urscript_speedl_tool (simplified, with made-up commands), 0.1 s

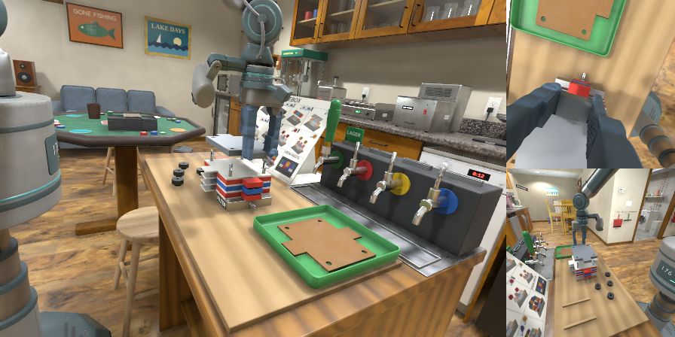R 8 143 556, 1 100 -1, -88 0 -48, 39. Camera 295, 3 30 95, 99 -10 0

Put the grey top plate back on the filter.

speedl(in_tool([-0.002, 0.002, 0.027, 0.00, 0.00, 0.00]), a=5)
rq_move(172)
